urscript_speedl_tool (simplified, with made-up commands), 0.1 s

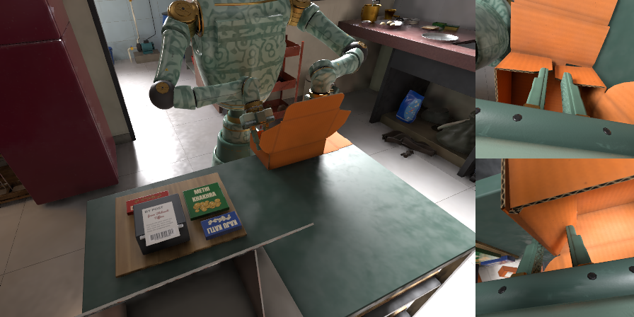R 83 529 757, 25 77 -59, 93 -2 37, 32. L 276 522 848, 2 100 -2, 36 -3 -93, 20. Base. Camera 1412, -1 61 79, 100 2 0

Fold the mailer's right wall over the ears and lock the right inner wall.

right: speedl(in_tool([0.004, -0.021, 0.036, 0.51, -0.08, -0.45]), a=5)
right: rq_move(254)
left: speedl(in_tool([0.000, 0.000, 0.000, 0.00, 0.00, 0.00]), a=5)
left: rq_move(209)
set_base([0.000, 0.000, 0.00])
